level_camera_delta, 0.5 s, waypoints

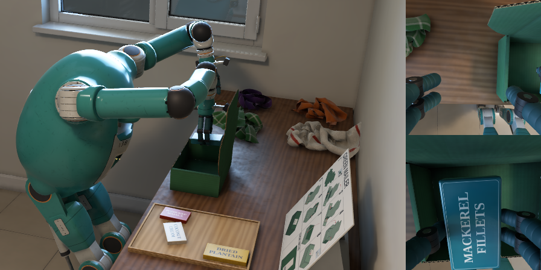R 70 828 1805, 8 100 -4, -22 -2 -97, 53, tips 0 -35 145, 12 35 146, -12 35 146. L 87 733 1979, 24 97 -7, -24 -1 -97, 72, tips 0 45 146, 12 -43 147, -12 -44 146. Base. Camera 1787, 3 41 91, 100 -7 0

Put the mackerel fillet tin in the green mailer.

R502500508501500499485t500515497i500488498m500488498 L500500500500500500500t500500500i500500500m500500500 B499500500
